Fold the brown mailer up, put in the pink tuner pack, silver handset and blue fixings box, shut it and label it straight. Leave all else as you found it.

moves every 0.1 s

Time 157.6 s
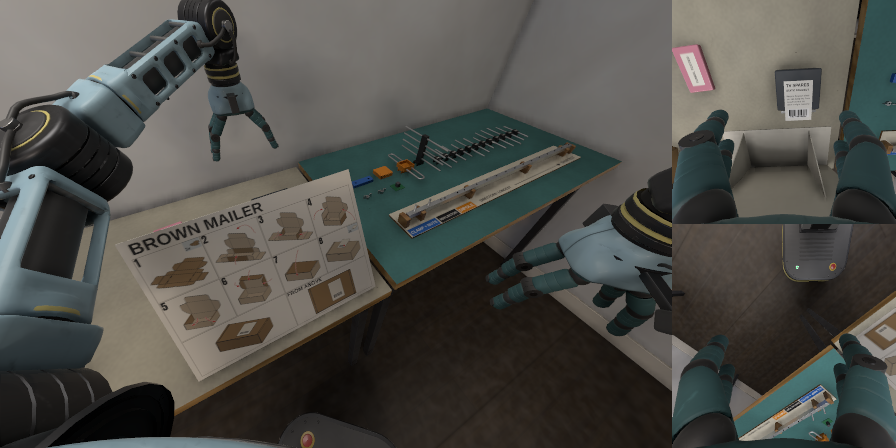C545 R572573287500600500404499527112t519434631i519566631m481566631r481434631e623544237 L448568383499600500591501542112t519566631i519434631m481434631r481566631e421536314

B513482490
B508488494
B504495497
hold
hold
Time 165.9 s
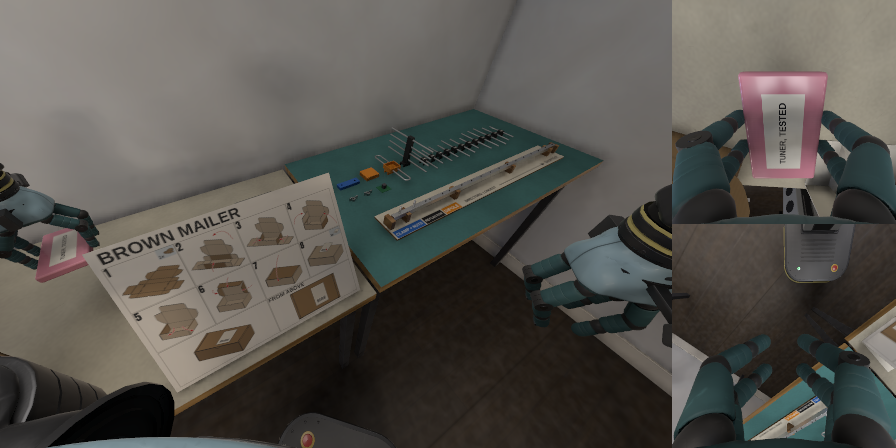C545 R574575285500600500404500527027t519479631i519522631m481522631r481478631e626545235 L365593329499600501583500556074t519544631i519454631m481454631r481545631e376549252

L516443463e502488476
L510444461499498499500e504478474
L500443468e505469482
L491441482499498499500e506463496
L487437497e506461513
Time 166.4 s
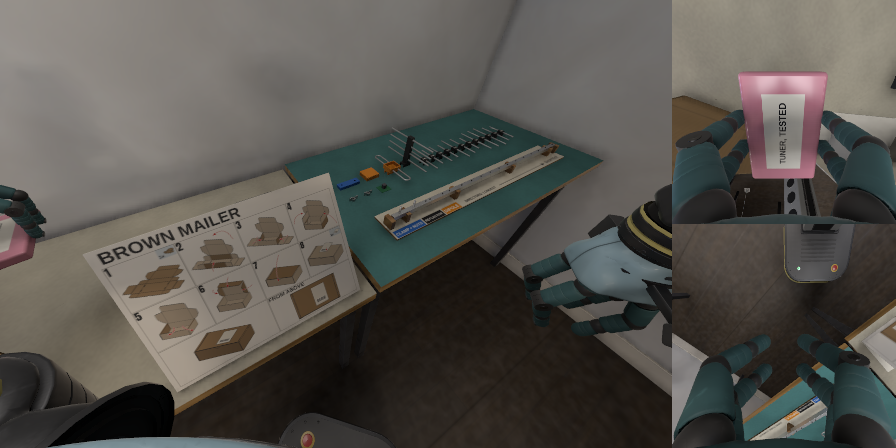C545 R574575285500600500404500527027t519479631i519522631m481522631r481478631e626545235 L368567314500600500581500558074t519544631i519454631m481454631r481545631e377541244

L490435505e509456521
L496445506e511459517
L501465504500500500500
R501499498 L502484501
hold
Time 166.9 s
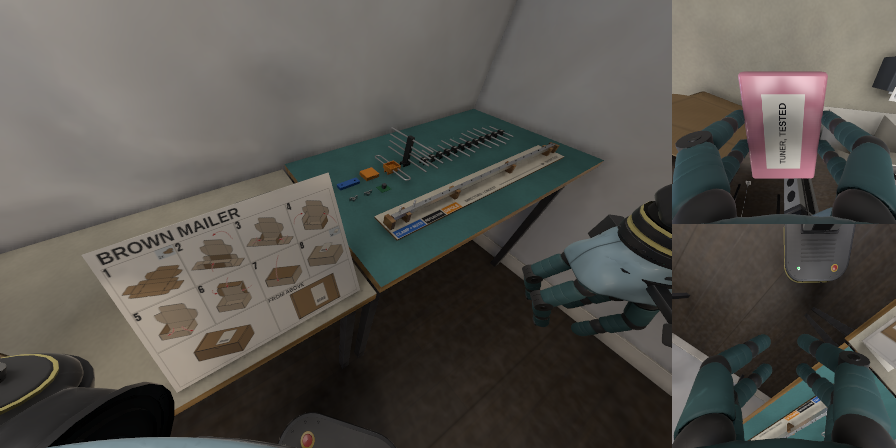C545 R574575285500600500404500527027t519479631i519522631m481522631r481478631e625545235 L366548315500600500581500559074t519544631i519454631m481454631r481545631e381527249

hold
hold
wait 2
L501499498
L501500498
hold
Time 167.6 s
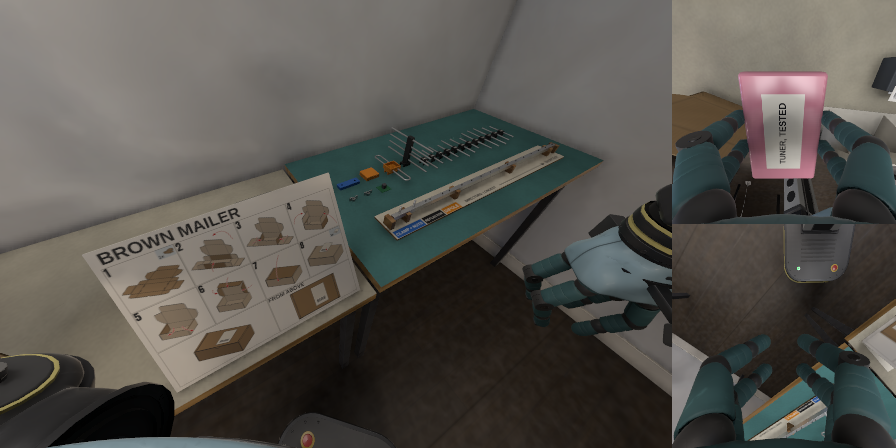C545 R574574285500600500404500527027t519479631i519522631m481522631r481478631e626545235 L366547316500600500581500559074t519544631i519454631m481454631r481545631e381527249

hold
hold
B500501501
B496504508
B489511520
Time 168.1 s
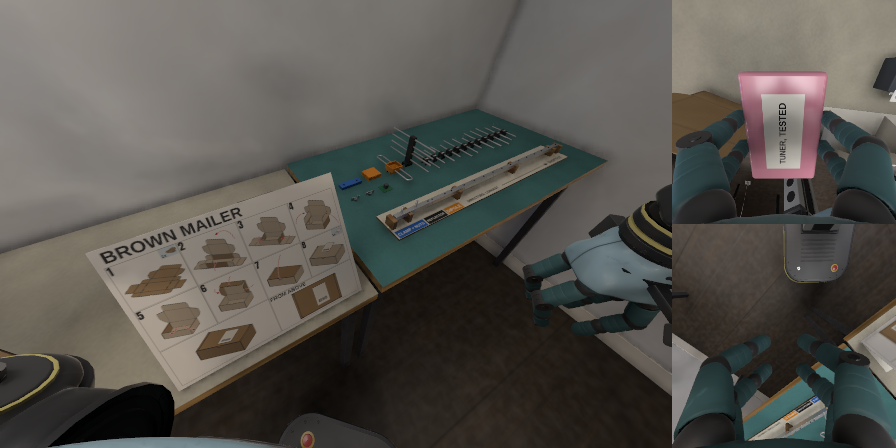C545 R574575285500600500404500527027t519478631i519522631m481522631r481478631e625545233 L365547315500600500581500559074t519544631i519454631m481454631r481545631e381527249

B480519536
B472527550
B466533561
B461537569
B458539575
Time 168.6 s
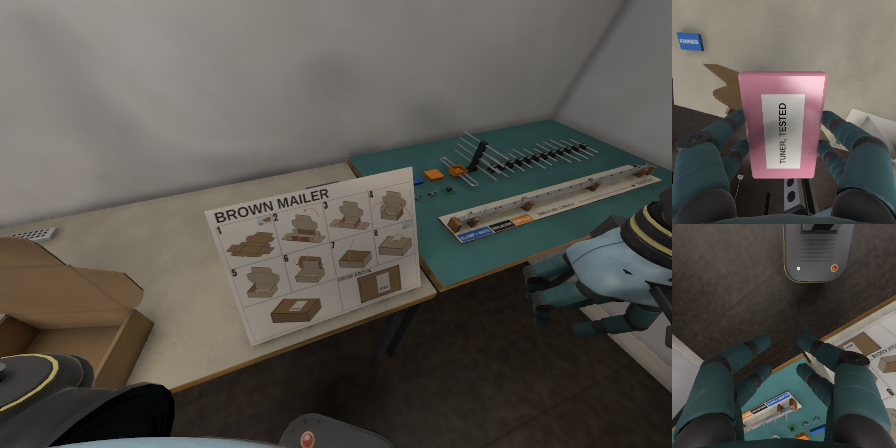C545 R574574284500600500404500527027t519478631i519522631m481522631r481478631e626545234 L365548315500600500581500559074t519544631i519454631m481454631r481545631e381527248

B457540578
B458539576
B461537571
B465533562
B471528552
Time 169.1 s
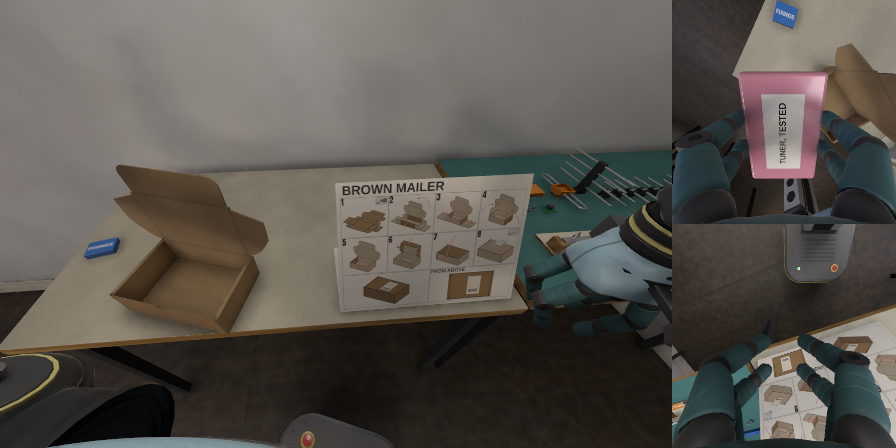C545 R574574285500600500404500527027t519478631i519522631m481522631r481478631e629546233 L366548316501600500581499559074t519544631i519454631m481454631r481545631e384527252

B479521538
B488513524
hold
hold
hold
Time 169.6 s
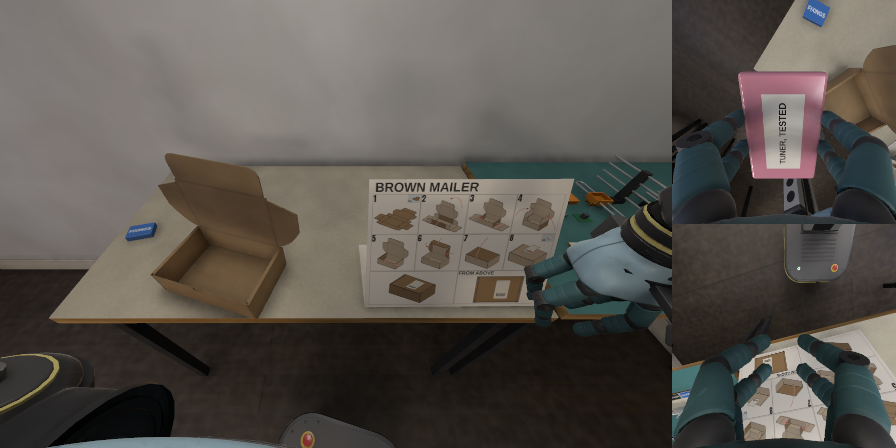C545 R574574285500600500404500527027t519478631i519522631m481522631r481478631e626546234 L366548316500600500581500559074t519544631i519454631m481454631r481545631e381527249

hold
hold
hold
hold
hold
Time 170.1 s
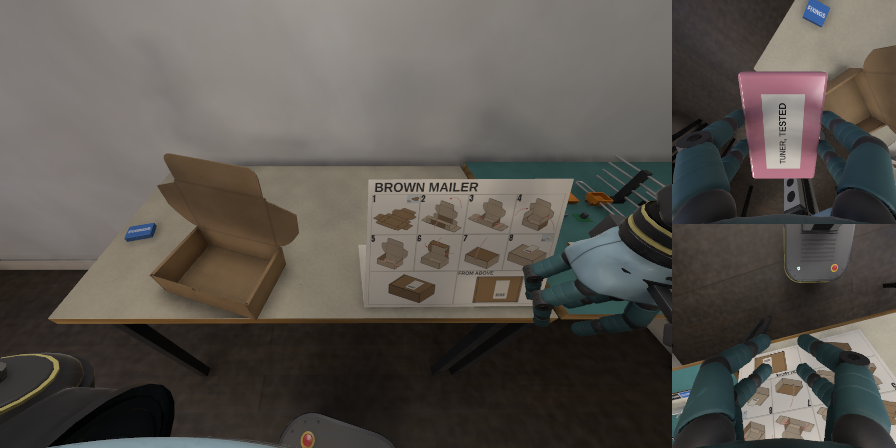C545 R574574285500600500404500527027t519478631i519522631m481522631r481478631e626545235 L366548316500600500581500559074t519544631i519454631m481454631r481545631e381527249

L517515506500497500500e503493494
L532531512500493500500e508484489
L544545516500490500500e511478489
L548549517501488500500e509483495
L549551516501488499500
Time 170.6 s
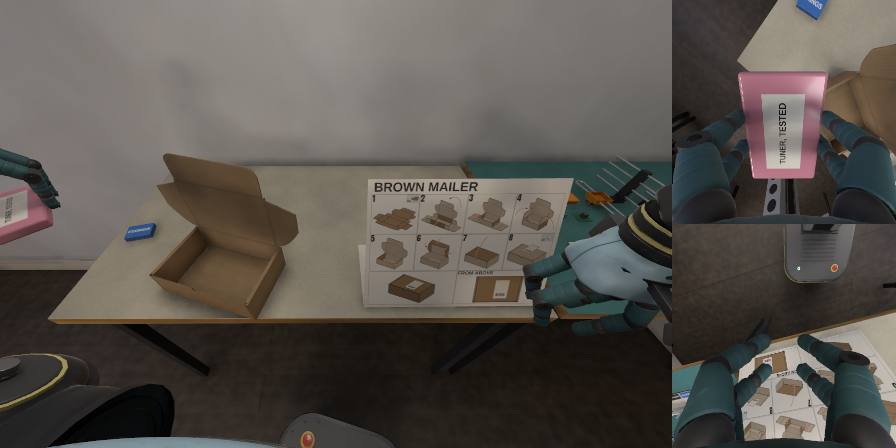C545 R574574285500600500404500527027t519478631i519522631m481522631r481478631e625545235 L379562321499600500574501568074t519544631i519454631m481454631r481545631e383521246

L549551516501487499500
L548551515501487499500
L548551515501487499500
L548551516501486499500
L549551516501485499500
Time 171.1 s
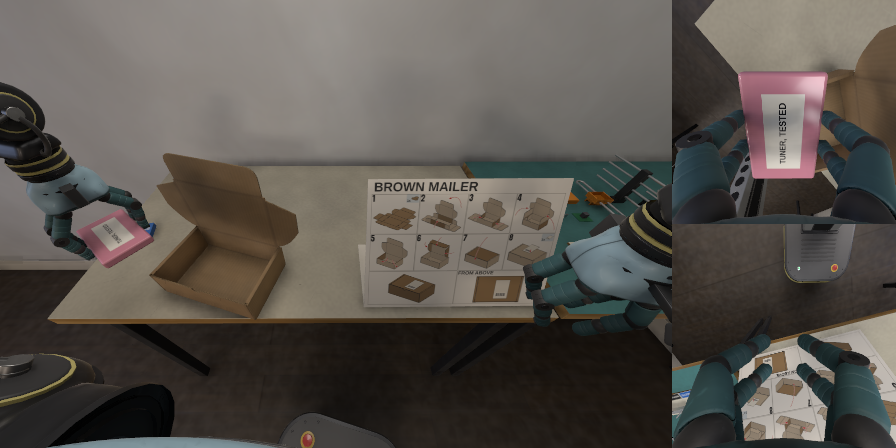C545 R574574285500600500404500527027t519478631i519522631m481522631r481478631e625545235 L399584328499600500559501580074t519544631i519454631m481454631r481545631e383522252

L549551518500483499500
L548551520500482499500
L547548525501480499500
L544543528501479500500
L531530522501483500500
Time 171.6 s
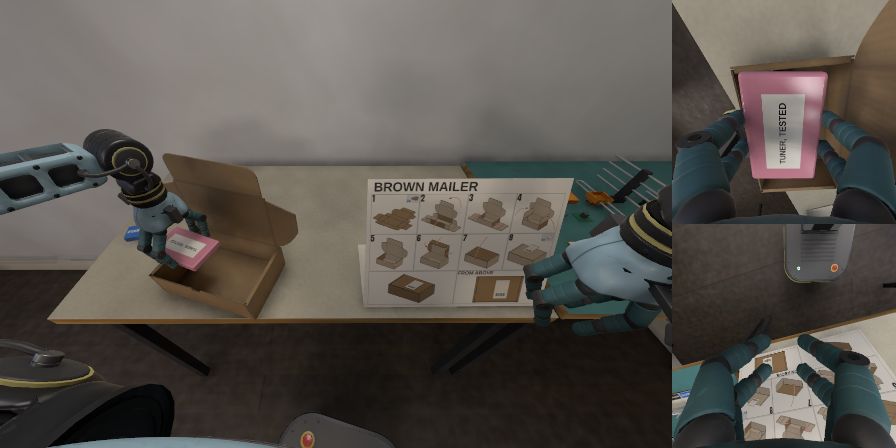C545 R574574285500600500404500527027t519478631i519522631m481522631r481478631e625545235 L418604338499600499536501593074t519544631i519454631m481454631r481545631e380536270

L517516512
hold
hold
hold
hold
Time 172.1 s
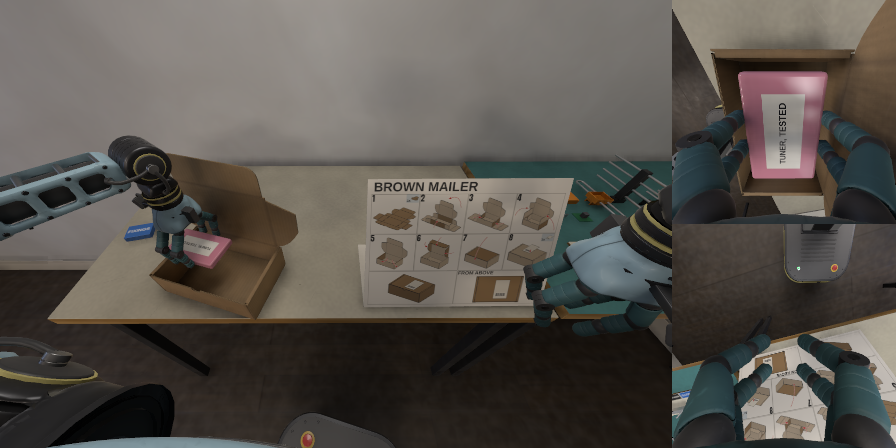C545 R574574285500600500404500527027t519478631i519522631m481522631r481478631e625545235 L421607340499600500530501595074t519544631i519454631m481454631r481545631e380547275

L500516499
L500533499
L500546498
L500549498501499499500
L500544498
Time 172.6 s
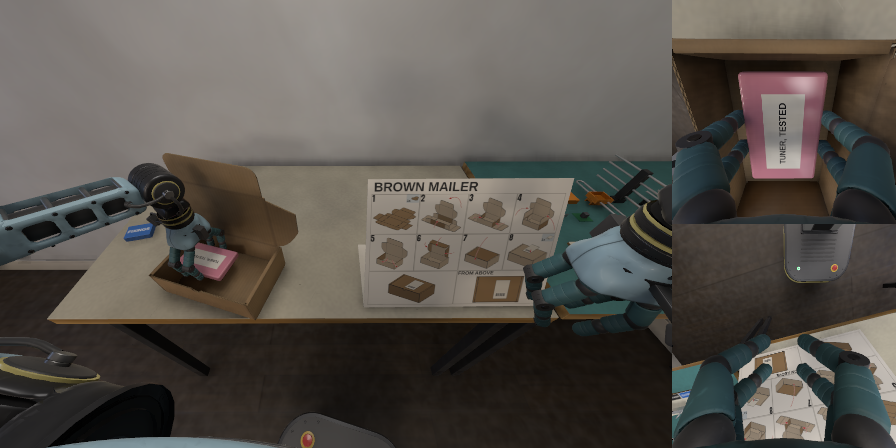C545 R574574285500600500404500527027t519478631i519522631m481522631r481478631e625545234 L421620340500600499530501595074t519544631i519454631m481454631r481545631e381551276

L500537498
L501526499
L501518499
L501510499
L500504499
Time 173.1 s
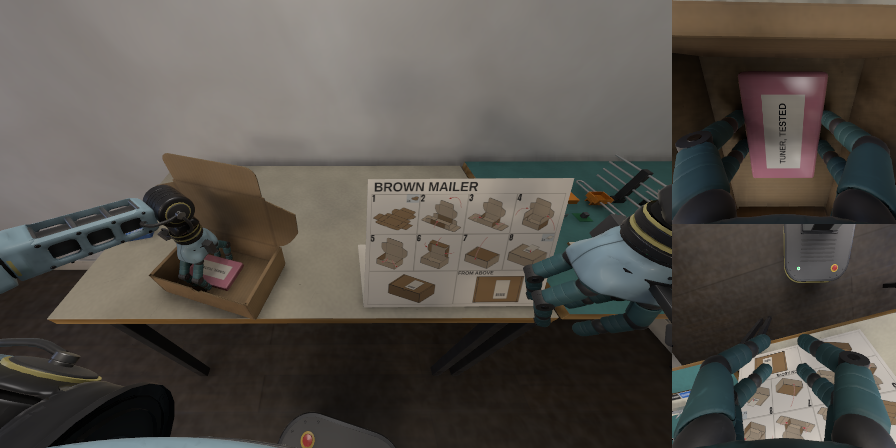C545 R574574285500600500404500527027t519478631i519522631m481522631r481478631e625545234 L421632339500600500529500596074t519544631i519454631m481454631r481545631e381557277

hold
hold
L500500499500500500500t500493500i500510500m500511500r500489500
Lt500499500i500499500m500501500r500501500
Lt500502500i500498500m500498500r500502500
Lt500504500i500496500m500496500r500504500
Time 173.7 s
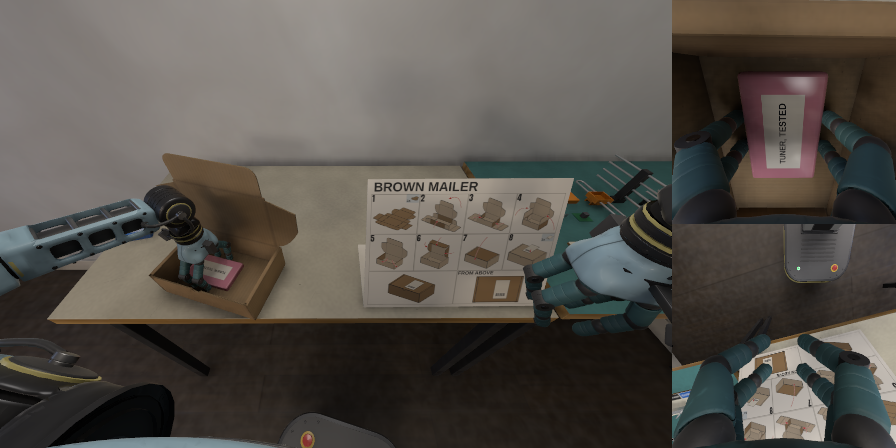C545 R574574285500600500404500527027t519478631i519522631m481522631r481478631e625545235 L421632339500600500529500596078t519546631i519452631m481452631r481546631e381558277

Lt500508500i500493500m500493500r500507500
Lt500507500
Lt500504500i500498500m500497500
L500499499
L500494499
L500484499
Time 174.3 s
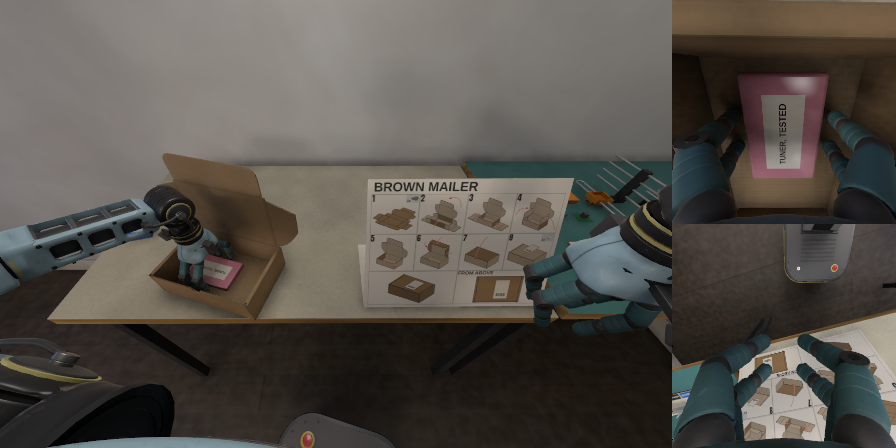C545 R574574285500600500404500527027t519478631i519522631m481522631r481478631e625545234 L421632339500600500529500596090t519553631i519447631m481447631r481553631e381558277

L500471499
L500458499
L500450499
L500447498
L500456498
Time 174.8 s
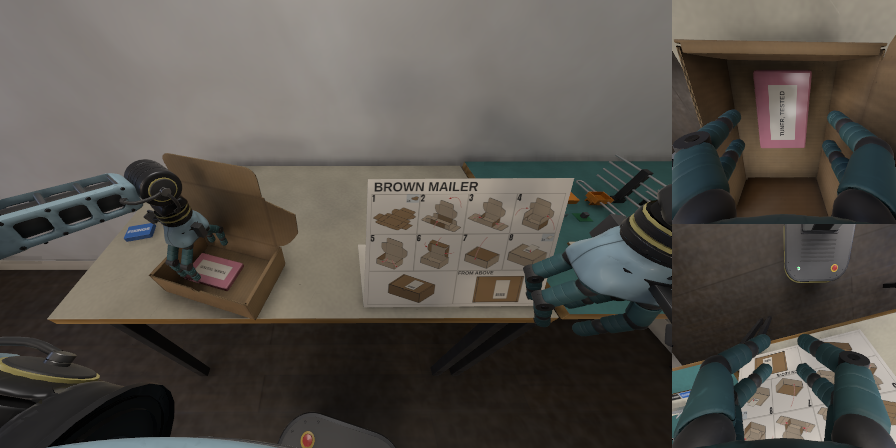C545 R574574285500600500404500527027t519478631i519522631m481522631r481478631e625545235 L421615340500600500529500596090t519553631i519447631m481447631r481553631e380548275

L500472498
hold
hold
hold
L500500499
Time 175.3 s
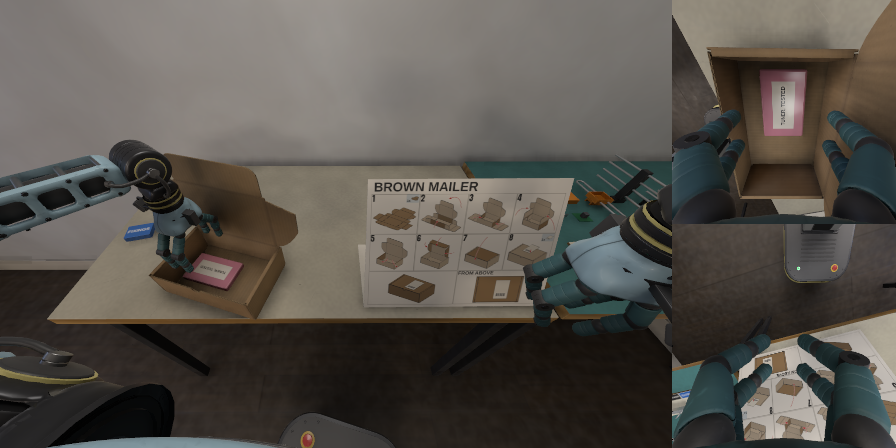C545 R574574285500600500404500527027t519478631i519522631m481522631r481478631e625545234 L421608339500600500529500596090t519553631i519447631m481447631r481553631e380545275

R500499495 L497499498t500494500i500505500m500506500r500495500
R497493480 L481495494500497500500t500498500i500502500m500502500r500498500
R494486463 L461489490500492500500t500494501i500509501m500510501r500491501
R490475456 L445484491500487500500t500495500i500504500m500505500r500496500
R489469459 L438482495500484500500i500504500r500496500
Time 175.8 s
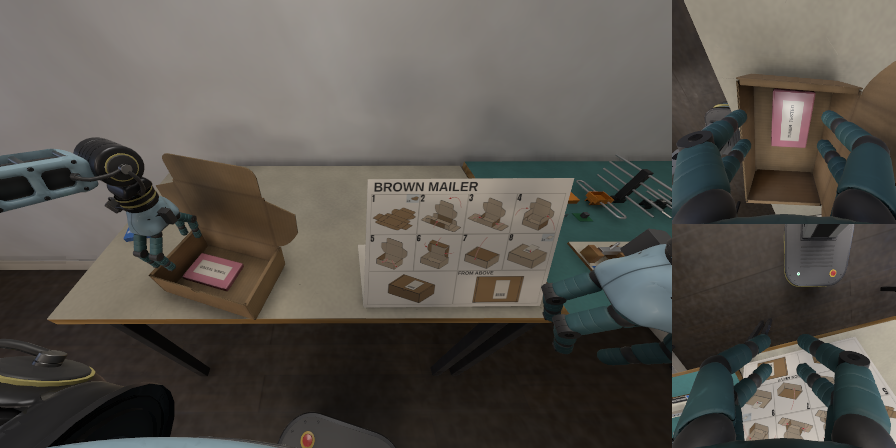C545 R571569274500600501404500527027t519478631i519522631m481522631r481478631e626544230 L408605337500600500520500598076t519546631i519454632m481454631r481547632e381532269

R491475474 L438484506500481500500t500496499i500503499m500504499r500497499
L439487515500478501500t500497500i500504500r500496500
R498496497 L441488521500476501500i500501500m500502500r500499500
L444488520500477501500t500492500i500510500m500511500r500490500
L461490513500483501500t500499500i500500499m500502500r500500499
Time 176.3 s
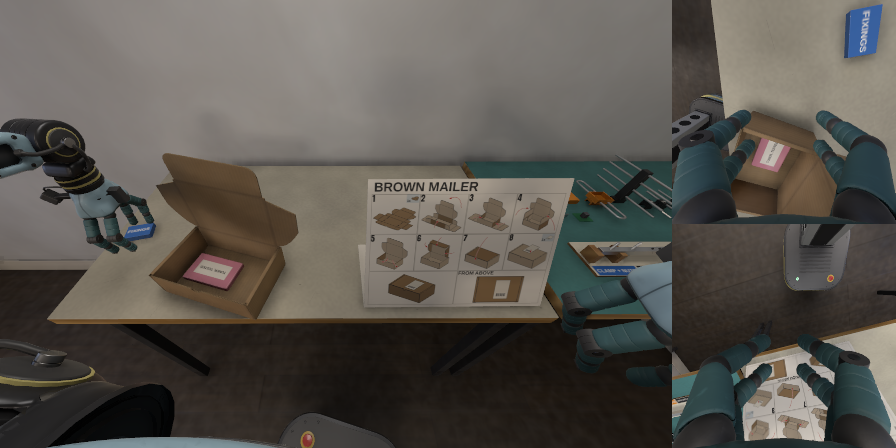C545 R570564270500600500404500527027t519478631i519522631m481522631r481478631e626542230 L386600343501600500492500600067t519541631i519458631m481459631r481542631e381531268

L479494506i500500499m500499500r500500499
Lr500502500
Li500499500
hold
hold
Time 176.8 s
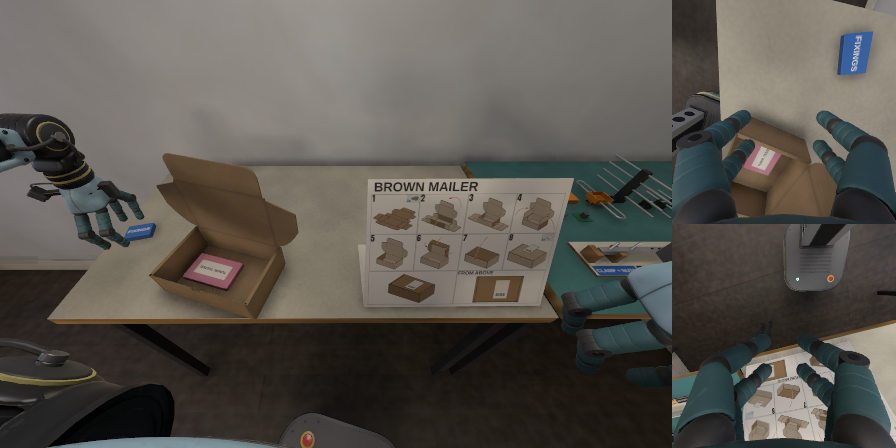C545 R570564270500600500404500527027t519478631i519522631m481522631r481478631e626542230 L380599346500600500484500599067t519542631i519458631m481458631r481542631e381532270

B501502499
B504509495
B509520490
B515531485
B520540481
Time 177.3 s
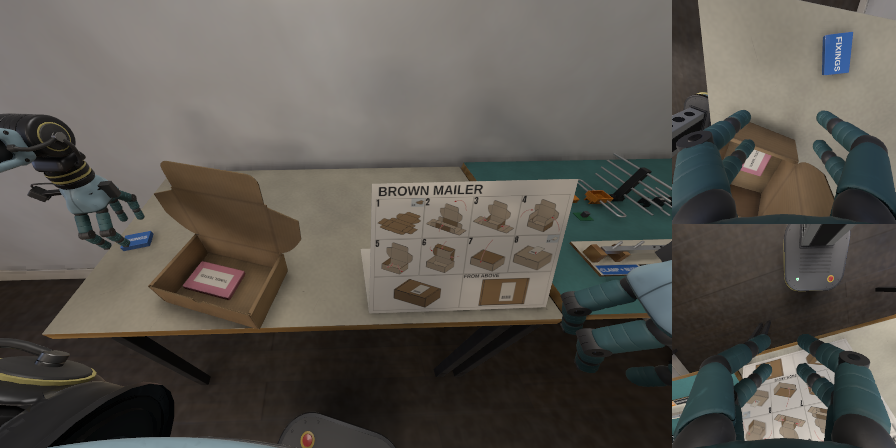C545 R569564270500600501404499527027t519478631i519522631m481522631r481478631e627542230 L380598346499600500484500599068t519542631i519458631m481458631r481542631e382533269

B524547477
B527554473
B529559470
B531562469
B531563468
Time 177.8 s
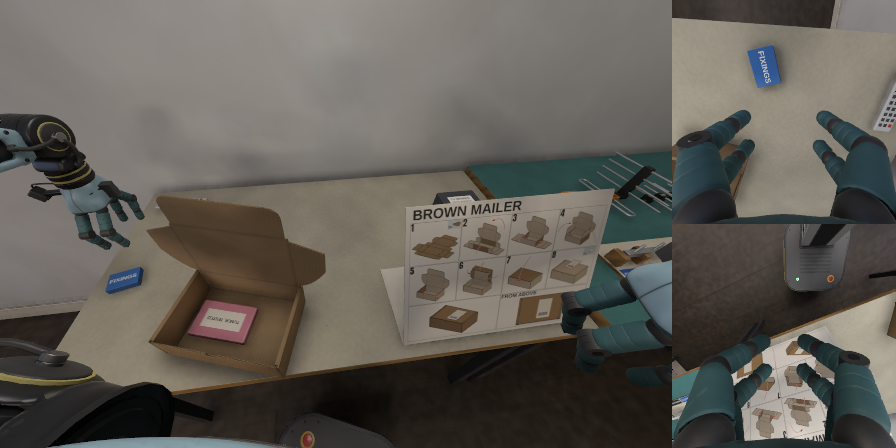C545 R570564270500600500404500527027t519478631i519522631m481522631r481478631e629542229 L380599346500600500484500599068t519542631i519458631m481458631r481542631e384533267

B531562469
B530559470
B528555472
B524549475
B520541479
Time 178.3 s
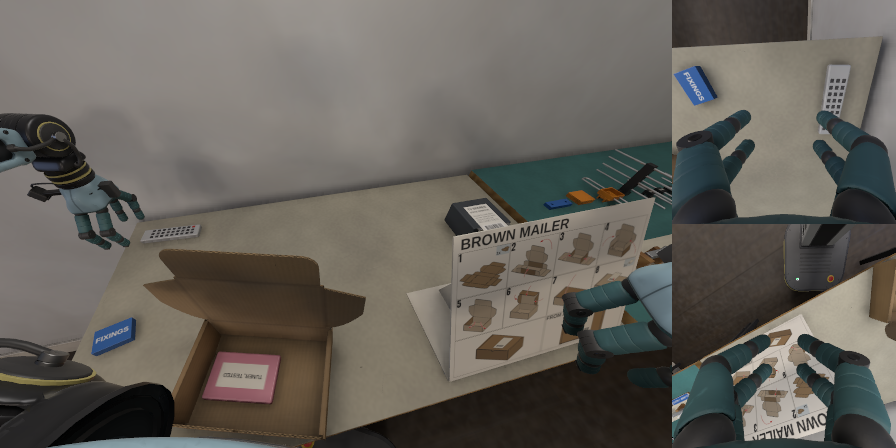C545 R570564270500600500404500527027t519478631i519522631m481522631r481478631e628542228 L381599345500600500484500599068t519542631i519458631m481458631r481542631e383532267

B516532484
B511523489
B506512494
hold
hold
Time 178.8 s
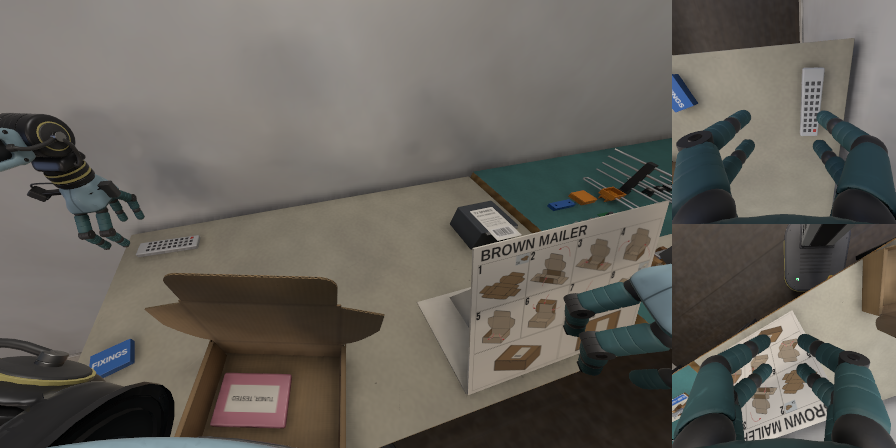C545 R570564269500600500404500527027t519478631i519522631m481522631r481478631e627542228 L381599345500600500484500599068t519542631i519458631m481458631r481542631e382532269

hold
hold
hold
hold
hold
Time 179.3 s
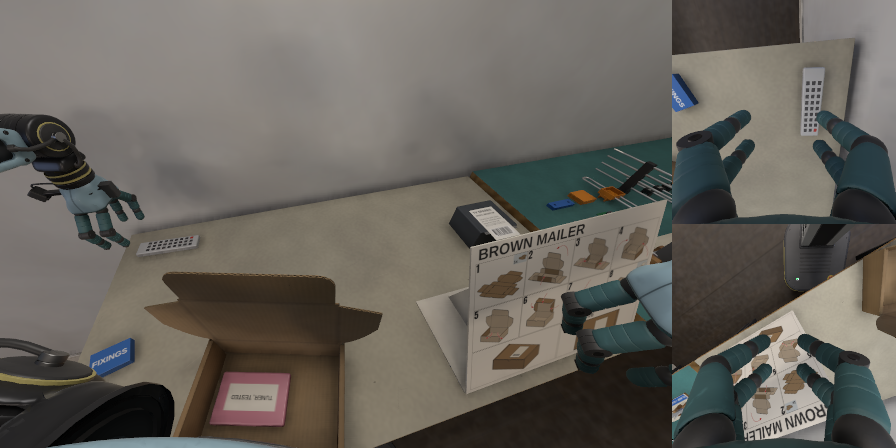C545 R570564270500600500404500527027t519478631i519522631m481522631r481478631e626542230 L380599345500600500484500599068t519542631i519458631m481458631r481542631e382532270

hold
L501503508
L502509519
L500514526500499500500e497567525
L498520530501497500500e505594531
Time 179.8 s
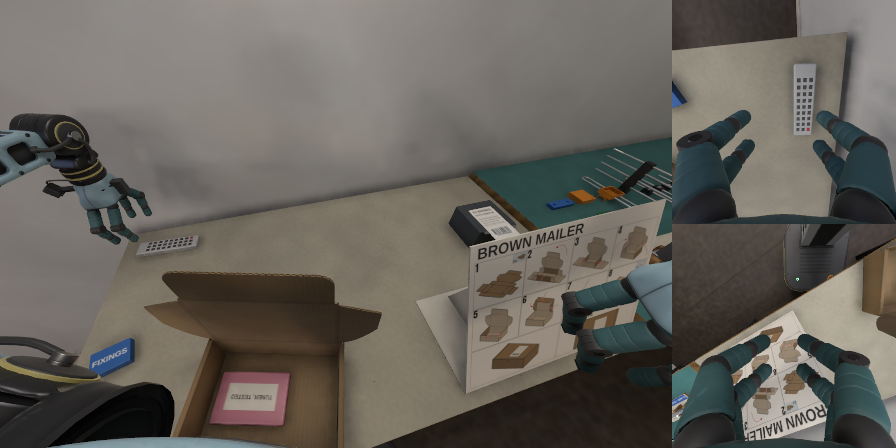C545 R570564270500600500404500527027t519478631i519522631m481522631r481478631e626542230 L381601352500600500485500599068t519542631i519458631m481458631r481542631e381541275

L498528534e518595537
L503534533
L507539524500500501500
L505542511
L502543502
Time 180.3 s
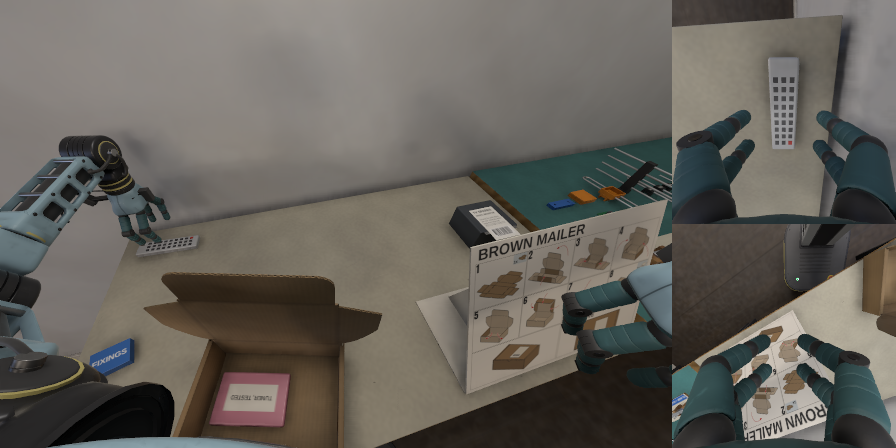C545 R569564270500600500404500527027t519478631i519522631m481522631r481478631e626542229 L381618361501600500481500598068t519542631i519458631m481458631r481542631e387568285

L500536499
L500522499
hold
hold
hold
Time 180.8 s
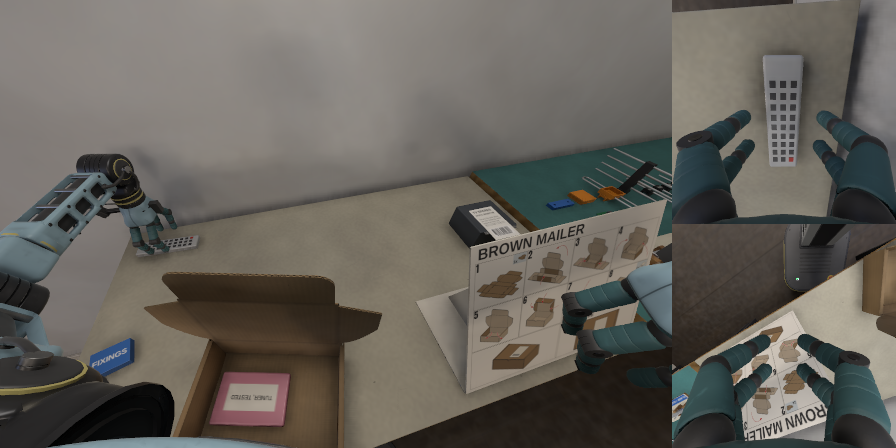C545 R569564270500600500404500527027t519478631i519522631m481522631r481478631e626542230 L381625362500600500482500598068t519542631i519458631m481458631r481542631e388571285

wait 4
L500498499
hold
hold
hold
L500509498t500495500i500506500m500505500r500495500
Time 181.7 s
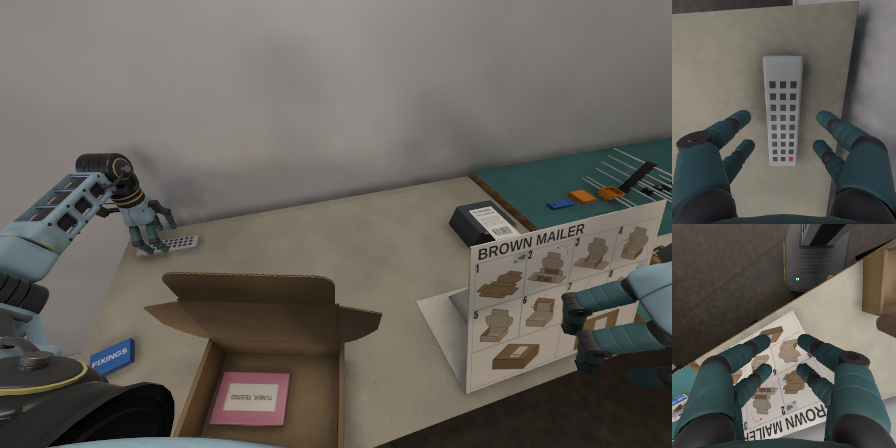C545 R570564270500600500404500527027t519478631i519522631m481522631r481478631e626542230 L381625362500600500482500598067t519541631i519458631m481458631r481542631e388571285

L500519498
L500522498t500495500m500505500r500495500
L500517498t500495500i500505500m500505500r500495500
L500509498500499501500t500495500i500505500m500505500r500495500
Lt500495500i500505500m500505500r500495500
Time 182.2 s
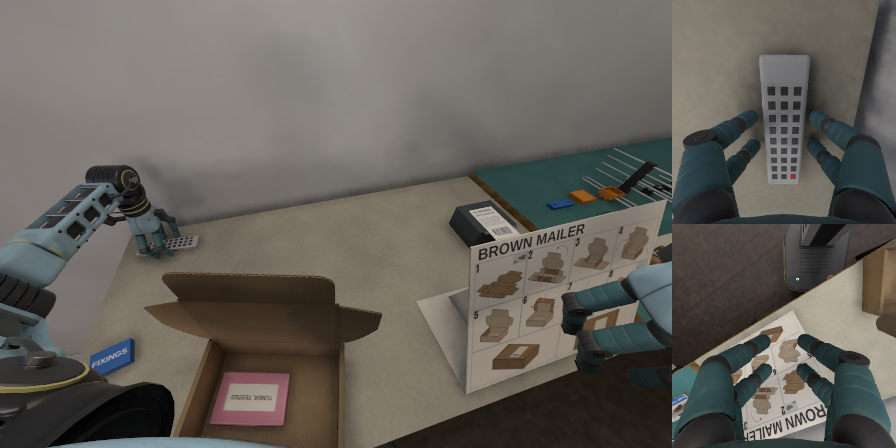C545 R570564270500600500404500527027t519478631i519522631m481522631r481478631e626542230 L380632361500600500481500598051t519533631i519466631m481466631r481534631e389573285

L501500499t500495500i500505500m500505500r500495500
Lt500495500i500505500m500505500r500495500
Lt500495500i500505500m500505500r500495500
Lt500495500i500505500m500505500r500495500
Lt500500499i500500501m500501500r500495500
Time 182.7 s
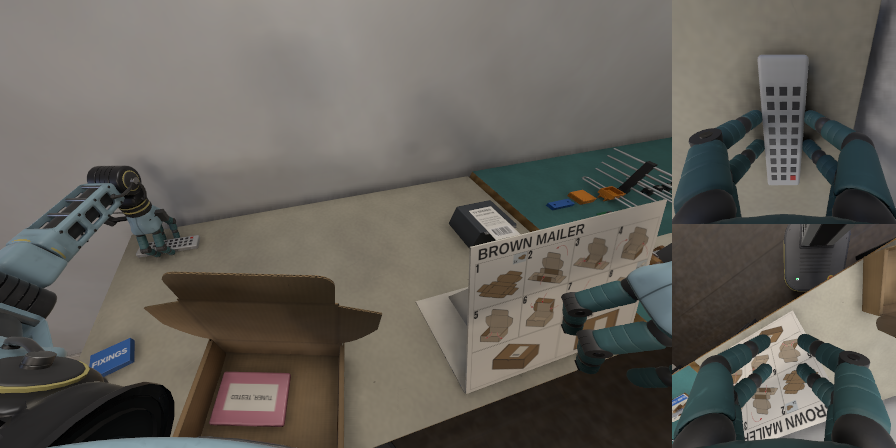C545 R570564270500600500404500527027t519478631i519522631m481522631r481478631e626542230 L380632361500600500481500598041t519528631i519470631m481471631r481529631e389573285

Lt500497499i500504499m500504499r500496499
Lt500492498i500513497m500512497r500489497
Lt500487497i500520494m500520494r500482494
L501492499t500486497i500521494m500521494r500480494
L501480499
L500466499
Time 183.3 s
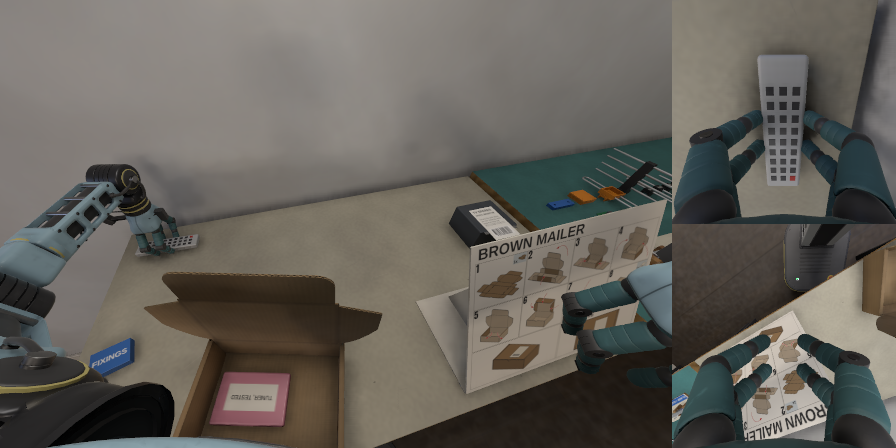C545 R570564270500600500404500527027t519478631i519522631m481522631r481478631e626542230 L381631361500600500481500598038t519526631i519472631m481472631r481527631e389572285

L500456498
L500459498
L501472498
hold
hold
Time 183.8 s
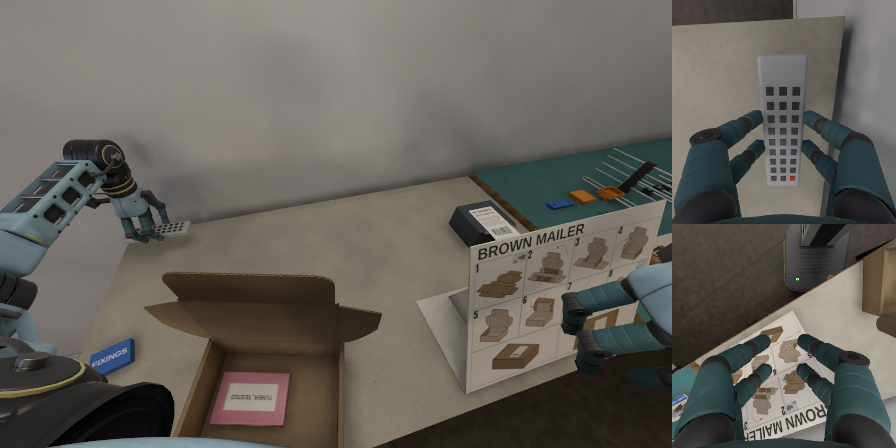C545 R570564270500600500404500527027t519478631i519522631m481522631r481478631e626542230 L381617361499600500481500598038t519526631i519472631m481472631r481527631e387568285

L500499499
hold
B499500500
B494497499
B484492497
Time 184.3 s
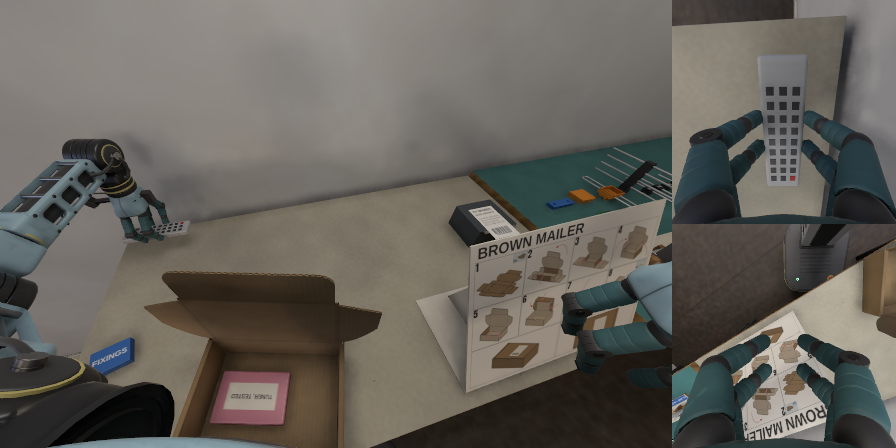C545 R570564269500600500404500527027t519478631i519522631m481522631r481478631e626542229 L381618361500600500481500598038t519526631i519472631m481472631r481527631e387568285

B472486494
B460482492
B451478491
B444474489
B440472488
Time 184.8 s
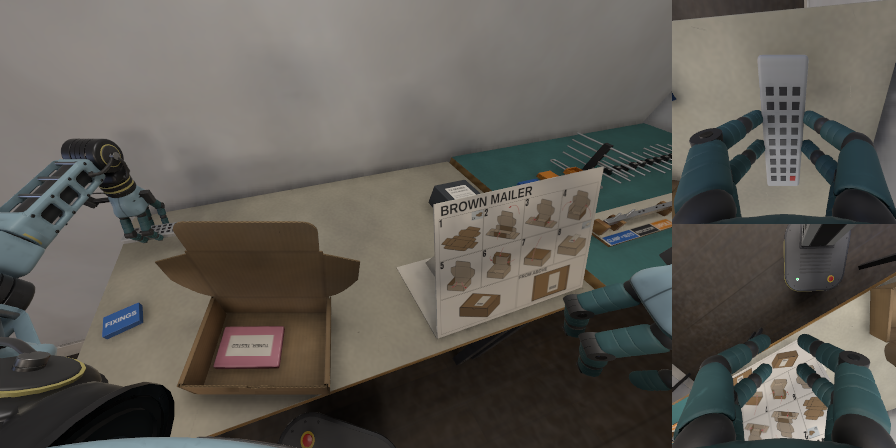C545 R570564269500600500404500527027t519478631i519522631m481522631r481478631e626542233 L381617361500600500481500598038t519526631i519472631m481472631r481527631e386568287

B439472488
B440472489
B444474489
B450477490
B459481491
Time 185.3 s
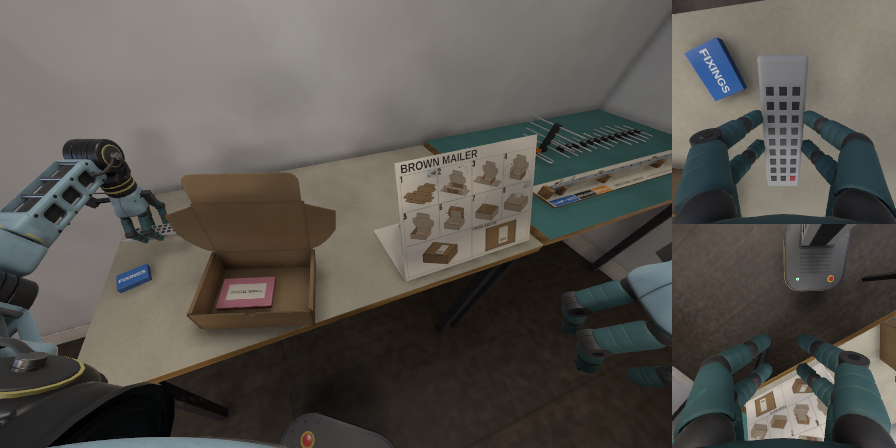C545 R569564270500600500404500527027t519478631i519522631m481522631r481478631e626542231 L380617362499600500481500598038t519526631i519472631m481472631r481527631e387568286

B469485494
B480491496
hold
hold
hold
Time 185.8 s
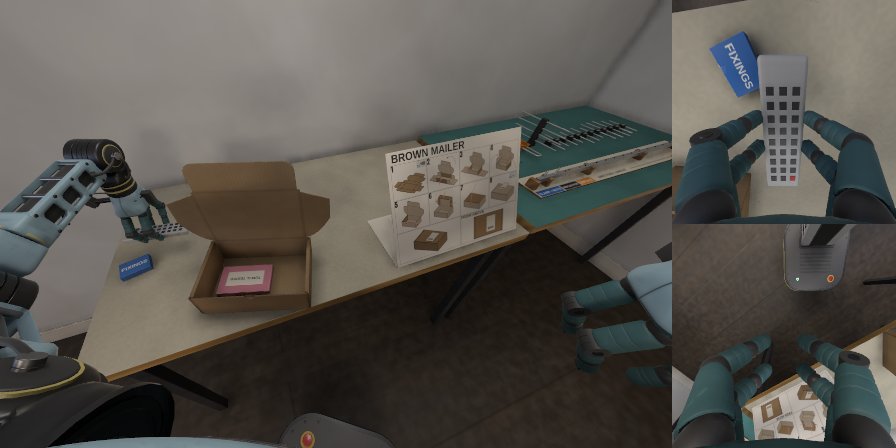C545 R570564270500600500404500527027t519478631i519522631m481522631r481478631e626542230 L381617362500600500481500598038t519526631i519472631m481472631r481527631e387568285

hold
hold
hold
hold
hold
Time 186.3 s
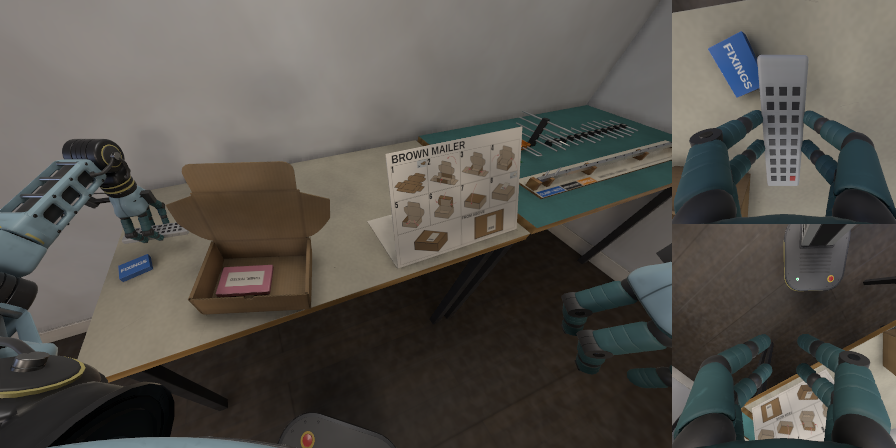C545 R570564270500600500404500527027t519478631i519522631m481522631r481478631e626542230 L380617361500600500481500598038t519526631i519472631m481472631r481527631e387568285

L500499496
L498495480501501500500
L498489463501502500500e474431464
L506484449500504500500e481392460
L516481441499504500500e496386462
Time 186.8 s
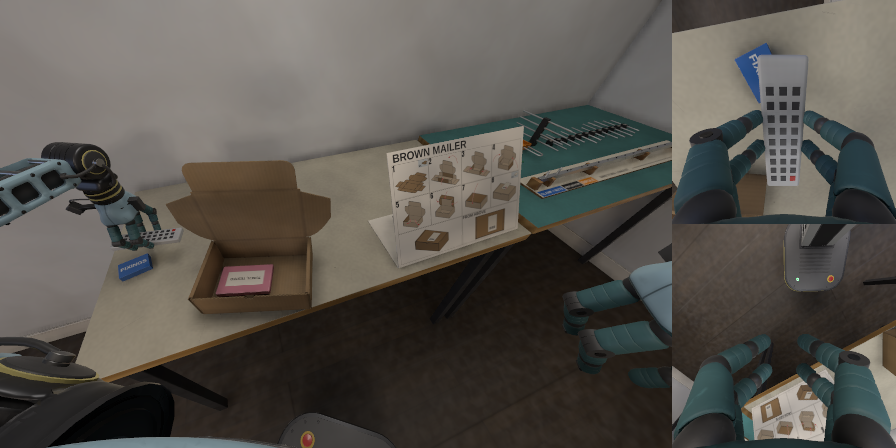C545 R570564270500600500404500527027t519478631i519522631m481522631r481478631e626542230 L381614351498600501485498599038t519526631i519472631m481472631r481527631e381550276

L527482441
L536483445499501498500
L546485455499502498500
L554486464499503498500
L561489475499504499500
